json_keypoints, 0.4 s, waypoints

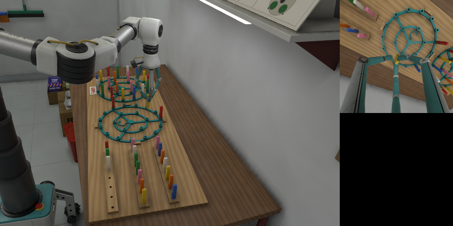R 635 -85 171, -1 0 -100, 0 100 0, 16, tips 0 -20 199, 11 5 198, -10 4 199. Base. Camera 436 -1111 769, 24 81 -54, 97 -24 7
{"arm": {"points": [636.8, -85.5, 291.1, 635.3, -103.3, 171.1, 635.4, -67.6, 171.2], "thumb": [0.0, -20.0, 199.3], "index": [11.1, 4.7, 198.5], "middle": [-9.9, 3.9, 198.5]}, "base": [0.0, 0.0, 0.000]}

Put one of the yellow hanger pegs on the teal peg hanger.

{"arm": {"points": [693.5, 8.5, 288.4, 693.7, -1.9, 168.4, 693.6, 18.7, 168.4], "index": [5.6, 3.5, 197.1], "middle": [-3.2, 3.5, 196.5]}, "base": [-0.1, 0.0, 0.000]}
